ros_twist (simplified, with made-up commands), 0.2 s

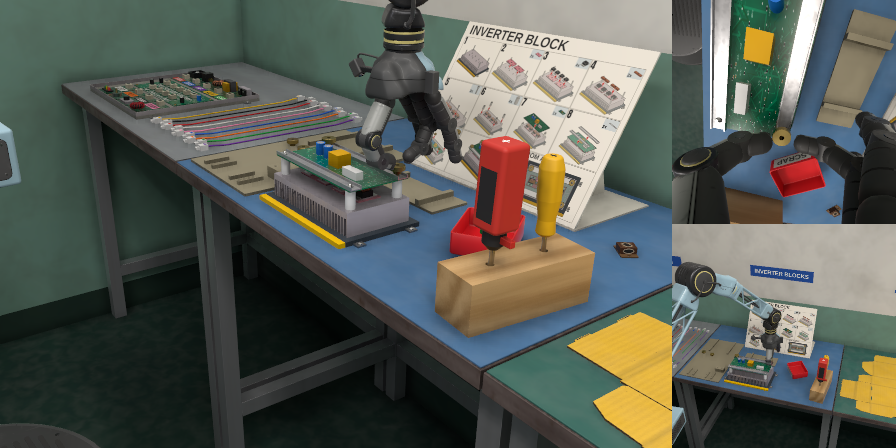R 667 -368 98, 0 0 -100, 100 7 0, 25, tips 0 -26 158, 30 101 174, 0 22 160, -30 102 173. Base. Camera -87 -1140 457, 58 71 -40, 78 -63 0

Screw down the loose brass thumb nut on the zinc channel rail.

twist: {linear: {x: 0.000, y: 0.000, z: 0.005}, angular: {x: 0.00, y: 0.00, z: 0.00}}
gripper: {position: 0.027}
thumb: {thumb_x: 0.000, thumb_y: 0.000, thumb_z: 0.000}
index: {index_x: 0.000, index_y: 0.043, index_z: -0.032}
middle: {middle_x: 0.000, middle_y: 0.000, middle_z: 0.000}
ring: {ring_x: 0.000, ring_y: 0.039, ring_z: -0.027}
cmd_vel: {linear: {x: 0.000, y: 0.000}, angular: {z: 0.00}}
